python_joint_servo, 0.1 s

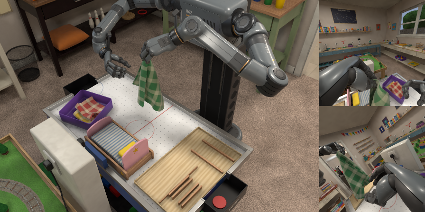R joints 8 79 -18 110 159 -49 -14, 461 -178 247, -36 89 -27, 91 40 10, 31, tips 17 23 124, 26 71 125, 6 71 124, -15 71 121. L joints 47 61 -27 139 59 -68 82, 498 19 426, 7 -60 -80, -97 13 -19, 0, tips 15 -40 124, 24 -53 126, 6 -51 124, -13 -48 121. Torso joints 631. Base. Camera 1137 750 1070, -50 -52 -69, -70 72 -4
right.servo_j([0.143, 1.378, -0.312, 1.913, 2.777, -0.858, -0.238])
right.gripper.move(0.031)
right.move_thumb(0.017, 0.023, 0.124)
right.move_index(0.026, 0.071, 0.125)
right.move_middle(0.006, 0.071, 0.124)
right.move_ring(-0.015, 0.071, 0.121)
left.servo_j([0.828, 1.061, -0.464, 2.434, 1.027, -1.190, 1.427])
left.gripper.move(0.000)
left.move_thumb(0.015, -0.040, 0.124)
left.move_index(0.024, -0.053, 0.126)
left.move_middle(0.006, -0.051, 0.124)
left.move_ring(-0.013, -0.048, 0.121)
torso.move(0.631)
base.move(0.000, 0.000, 0.000)

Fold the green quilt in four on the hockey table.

right.servo_j([0.033, 1.307, -0.251, 1.935, 2.777, -0.794, -0.209])
right.move_thumb(0.017, 0.022, 0.124)
right.move_index(0.025, 0.071, 0.125)
right.move_ring(-0.015, 0.070, 0.121)
left.servo_j([0.852, 1.066, -0.491, 2.447, 0.966, -1.214, 1.447])
left.move_thumb(0.020, -0.068, 0.112)
left.move_index(0.023, -0.034, 0.118)
left.move_middle(0.006, -0.044, 0.121)
left.move_ring(-0.012, -0.049, 0.121)
torso.move(0.630)
